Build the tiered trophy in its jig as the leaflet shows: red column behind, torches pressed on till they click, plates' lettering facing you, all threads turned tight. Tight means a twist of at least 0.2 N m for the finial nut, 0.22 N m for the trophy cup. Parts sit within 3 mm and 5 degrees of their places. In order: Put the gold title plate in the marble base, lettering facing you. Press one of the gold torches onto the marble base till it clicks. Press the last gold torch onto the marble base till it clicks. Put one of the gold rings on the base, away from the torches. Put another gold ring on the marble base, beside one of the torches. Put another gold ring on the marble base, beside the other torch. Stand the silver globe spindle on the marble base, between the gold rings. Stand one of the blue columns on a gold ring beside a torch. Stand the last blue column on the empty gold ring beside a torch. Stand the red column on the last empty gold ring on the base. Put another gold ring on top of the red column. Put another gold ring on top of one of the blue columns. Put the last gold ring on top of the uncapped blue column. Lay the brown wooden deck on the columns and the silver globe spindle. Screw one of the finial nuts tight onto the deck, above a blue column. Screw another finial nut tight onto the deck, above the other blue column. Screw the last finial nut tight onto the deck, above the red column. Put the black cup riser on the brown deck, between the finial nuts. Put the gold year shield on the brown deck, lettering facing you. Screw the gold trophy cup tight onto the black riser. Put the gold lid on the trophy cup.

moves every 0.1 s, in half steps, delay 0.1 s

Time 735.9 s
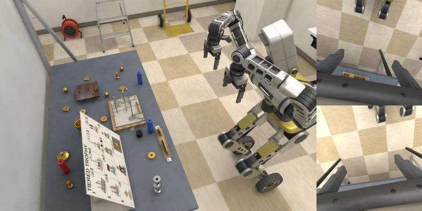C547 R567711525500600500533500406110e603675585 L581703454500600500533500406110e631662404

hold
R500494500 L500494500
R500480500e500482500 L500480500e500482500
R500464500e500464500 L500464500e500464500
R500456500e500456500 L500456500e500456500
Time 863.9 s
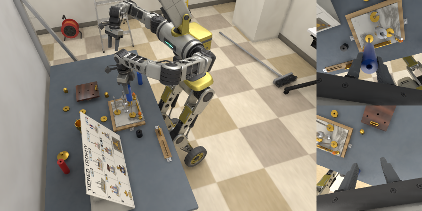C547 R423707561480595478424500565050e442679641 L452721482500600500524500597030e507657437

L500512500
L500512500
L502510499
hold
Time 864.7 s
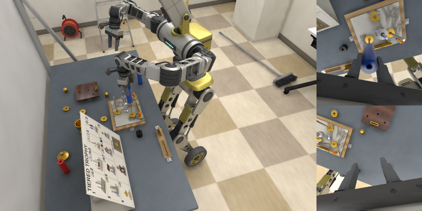C547 R423707561480595477424500565050e442679641 L452726482500600500524500597030e506659436

L502560499
L500568500
L500574500
L500572500
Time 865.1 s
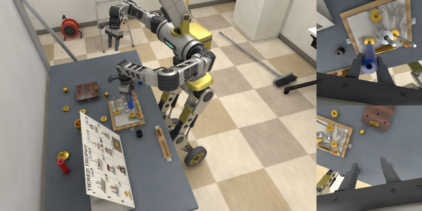C547 R423707561480595478424500565050e442679641 L452738482500600500524500597030e505664436

L500562500500500500500
L500548500
L500532500
L500520500
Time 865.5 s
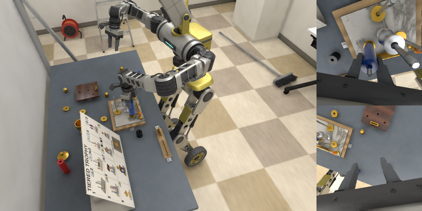C547 R423707561480595478424500565050e442679641 L452751482501600500524500597030e502671436

L500510500
hold
hold
L500502500500500500511
hold
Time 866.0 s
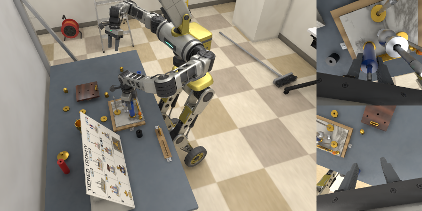C547 R423707561480595477424500565050e442679641 L452753482501600500524500597033e502673436

L500500500
hold
hold
hold
R501500520500502500500 L500476500
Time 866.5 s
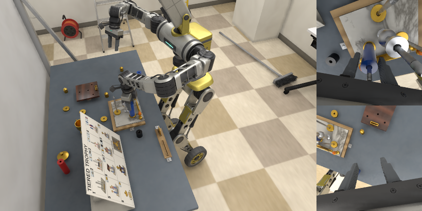C547 R423707561480595478424500565050e442679641 L452753482501600500524500597041e502673436

R501500544500506500500 L501450502
R504500563500512500500 L502430508e508458503
R503500572500514500500 L502420517501504502511
R503500567500512500500 L502418541502508508500
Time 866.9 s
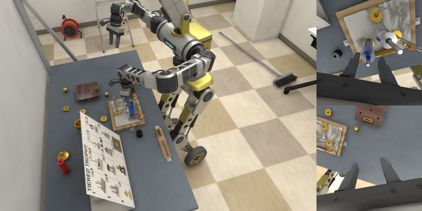C547 R423707573479595479429500571050e454680650 L452739483500600500525500597052e504665437

R504500554500510500500 L504424563503512512500
R502500537 L503436581504516513500
R500500522502504499500e516506510 L504450591505518515500
R499500512e504506503 L506470599509520518500
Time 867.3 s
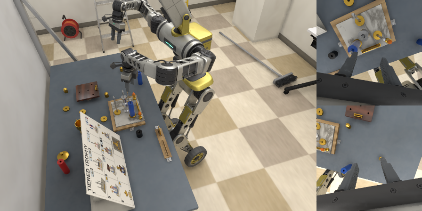C547 R424707582478595480433500574050e463681654 L453724500489599504535500594052e502657442

Re501502502 L507490603509520518500
L506508604509520518500
L506522604510520517500
L508536600510518517500
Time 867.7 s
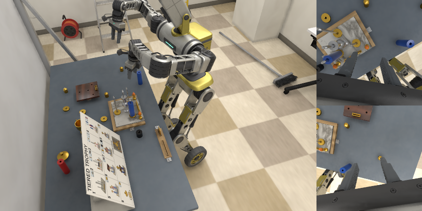C547 R424707583478596481433500574050e464681654 L454724520478597511548500588052e496656448

L507542599510518517500
L507546597511518514500
L507548594511518514500e462528560
L507550592511518514500e465532561
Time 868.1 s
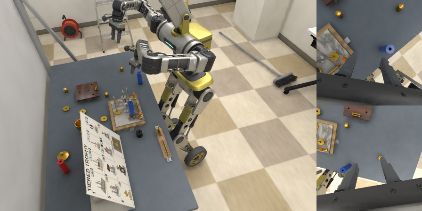C547 R424707583478596481433500574050e463681654 L456734542470593522559500581052e487661460

L507550588511516514500e469540559
L504548569510512511500
L502544546508510507500
L501534521
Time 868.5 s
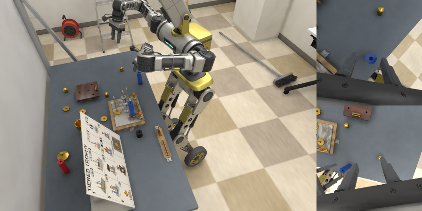C547 R424707583478596481433500574050e463681654 L457745560464587534569500573052e480671474

L502524508
hold
hold
L499500498
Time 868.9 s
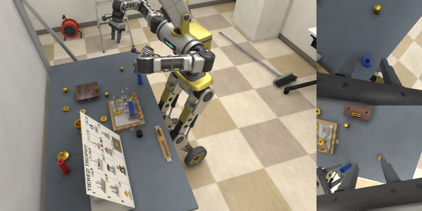C547 R424707583478596481433500574050e463681654 L457748561464587534569500572052e479673475

hold
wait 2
L498516501
L498532501501500502500
L500540500e497538499
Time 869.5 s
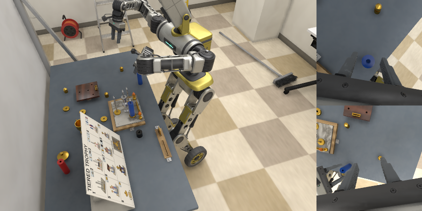C547 R424707583478596481433500574050e463681654 L457751561464587534569500572052e479674475

L500538500e497548495
L500530500e500538496
L500520500e500518500
Le500506500
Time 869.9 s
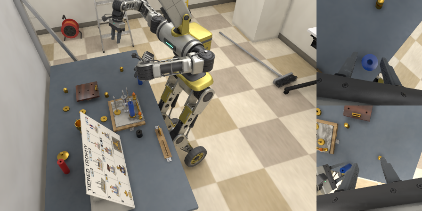C547 R424707583478596481433500574050e463681654 L457758561464586535569500572052e479683475

L500502500
hold
L500500500500500500460
L500500500500500500460
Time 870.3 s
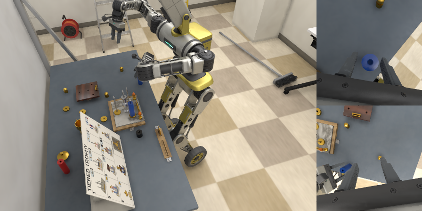C547 R423707583478596481433500574050e463681654 L457759561464586535569500572052e479684475

L500500500500500500460
L500500500500500500490
L500500500500500500490
L500500500500500500490
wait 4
L500476500
L500452496500498500500
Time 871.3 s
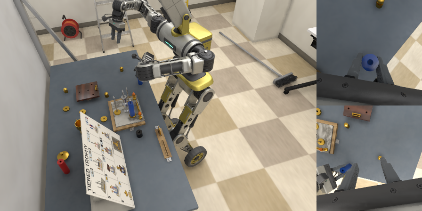C547 R423707583478596481433500574050e463681654 L457758561464587535569500572031e479684475

L495444480500486500500
L488446461500474500500
L486452451500468500500
L484458448500466500500
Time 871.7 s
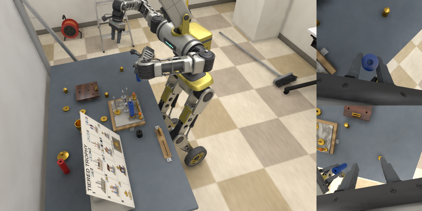C547 R423707583478596481433500574050e463681654 L456746555459586530559500581031e480677471

L484462448500464500500e511472477
L485464445500462500500e512470479
L486464447500464500500
L485464445500464500500
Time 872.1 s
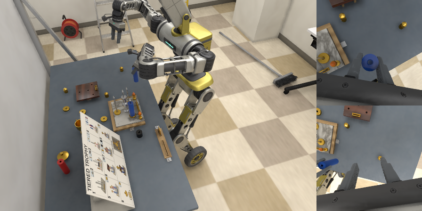C547 R424707583478596481433500574050e463681654 L452737542452586516531500595031e483670463

L485464445499464498500
L485462445497464499500
L486462447498462501500
L487464446500462500500
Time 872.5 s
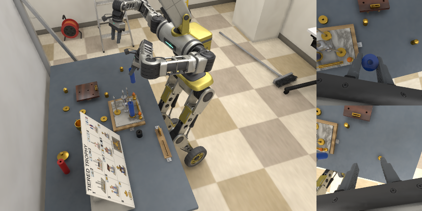C547 R424707583478596481433500574050e463681654 L449729530450586502504500600031e486666459

L487464446500464500500
L487462444500464500500
L487462446500464500500
L489464445500464500500
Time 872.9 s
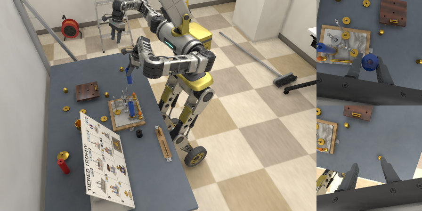C547 R424707583478596481433500574050e463681654 L446722519451587490479500598031e489662456

L489464445498464501500
L488468448498466501500e514476493
L491482458500472500500
L494502469500478500500
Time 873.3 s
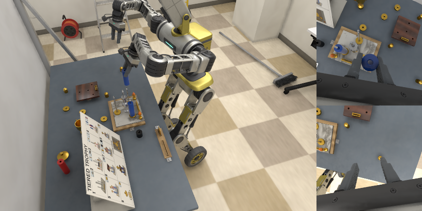C547 R424707583478596481433500574050e463681654 L444714508455586477455500589031e492658453

L496514482500488500500
L497518495
hold
L501504502
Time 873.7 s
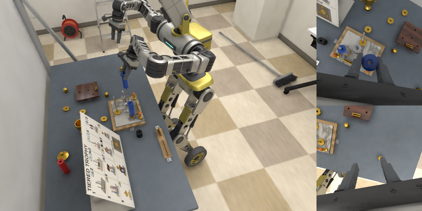C547 R423707583478596481433500574050e463681654 L443717504457587474448500585031e493659452

hold
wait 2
L500504500
L500508500
L500512500
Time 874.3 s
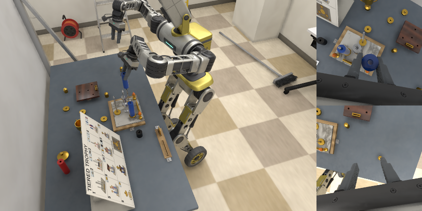C547 R424707583478596481433500574050e463681654 L443718505457586474448500586031e492659452

L500512500500498500500
L500512500
L500510500
L500510500
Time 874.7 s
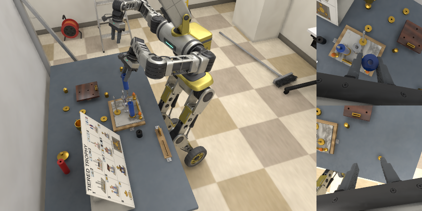C547 R424707583478596481433500574050e463681654 L443720505457586474448500585031e492661452

L500512500
L500510500
hold
hold
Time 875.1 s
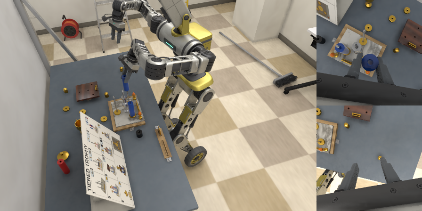C547 R423707583478596481433500574050e463681654 L443723505457586474448500585031e491662452

hold
L500522500
L500544500
L500560500
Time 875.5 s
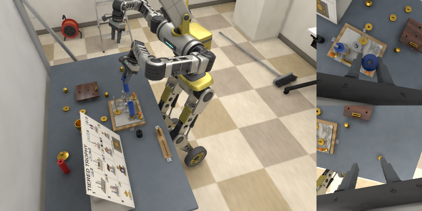C547 R424707583478596481433500574050e463681654 L443726505457587474448500585031e491663452

L500570500
L500574500
L500572500e487536511
L502562499
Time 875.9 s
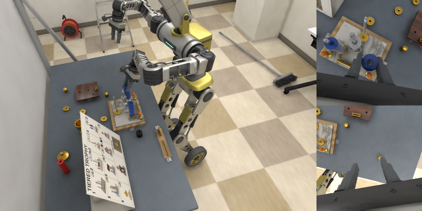C547 R423707583478596481433500574050e463681654 L443743505457586474448500585031e488673454

L502548499
L501534502
L500520500
L500508500
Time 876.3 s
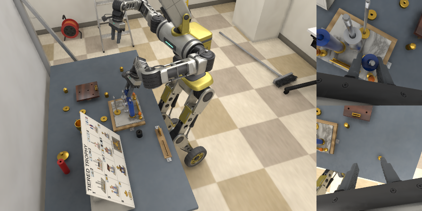C547 R423707583478596481433500574050e464681654 L443751505457586474448500585031e487677455

hold
hold
L500500500499500498511
hold
hold
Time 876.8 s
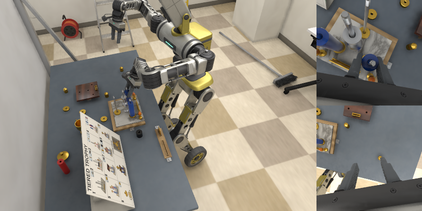C547 R424707583478596481433500574050e464681654 L443751505458587474448500585042e486677455

hold
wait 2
R500482500 L500476500
R500466500 L502452499
R500460500 L505430496
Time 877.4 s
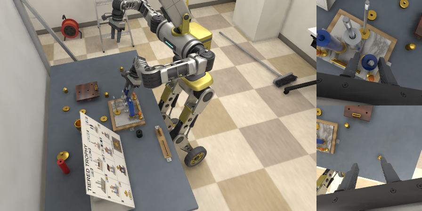C547 R423703583478596481433500574050e462681654 L443746504458587474448500585042e487675454

R500464500 L508418489500502500500e520450482
R500474500 L521414474501504497500e536442465
R500484500 L533414462503504496500
R500492500 L538414455503506496500
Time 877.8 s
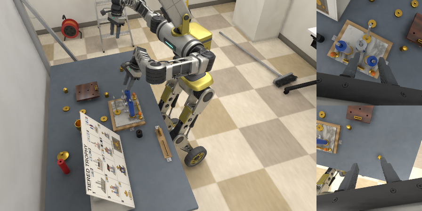C547 R424698583478596481433500574050e459680652 L447730501458587475449500586042e492666450

L540416454502506495500
L540418454502506495500
R500500500 L540418454502506495500
L539416452502506495500
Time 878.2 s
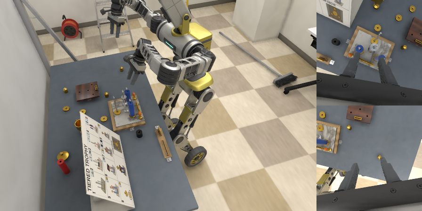C547 R423697583478596481433500574050e458680652 L455711491459589479454500589042e506657438

L539416452502506495500
L541420451502506495500
L544422448502506495500e576482473
L546426444502506495500e579488475
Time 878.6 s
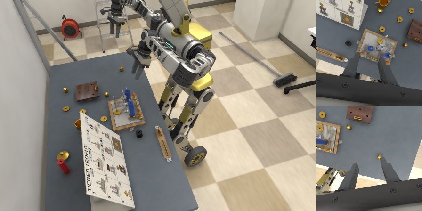C547 R423697583478596481433500574050e458680652 L466691479462591483459500591042e526651428

L549432441502506495500
L556446436501508493500
L561462428501508493500
L566480424503508492500
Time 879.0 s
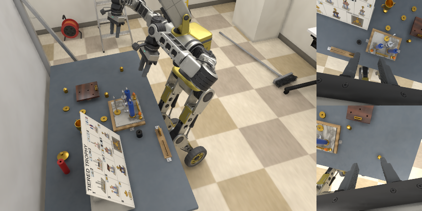C547 R423697583478596481433500574050e458681652 L476680467464592486463500593042e539652424

L566494424503510492500
L564502425503510492500
L561502428501508493500
L553502439501506493500
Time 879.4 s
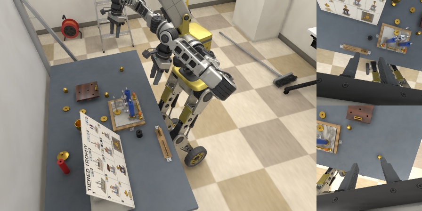C547 R424697583478596481433500574050e458681652 L492678448469594491471500596042e562663420

L543500451501506493500
L527500465500504496500
L516500479499502498500
hold
